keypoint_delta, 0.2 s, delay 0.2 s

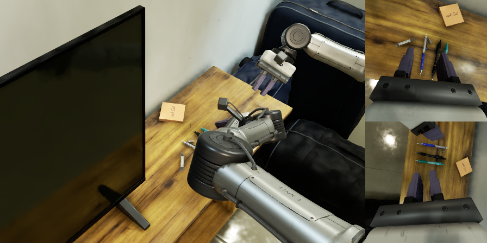R 273 780 872, -50 70 -50, -86 -36 36, 17. L 150 848 754, -65 65 40, 53 1 85, 47. Camera 958, 5 73 68, 100 -7 0

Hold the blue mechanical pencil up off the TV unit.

R500500500 L482518512494506478518506518
